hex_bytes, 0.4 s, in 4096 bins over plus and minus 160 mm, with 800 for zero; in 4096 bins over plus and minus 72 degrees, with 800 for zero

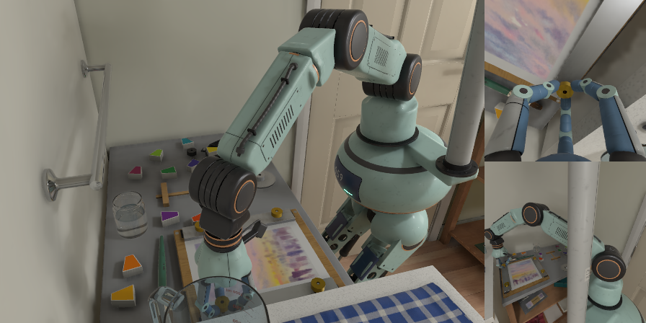R -34 552 436, -3 100 2, 28 3 -96, 20, tips 0 -18 146, 16 9 145, -15 10 146. Base. Camera 1425, 0 51 86, 100 0 0

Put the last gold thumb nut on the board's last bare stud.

7FF7FC860800800800F718007F38018008008007F57FF80C800800800
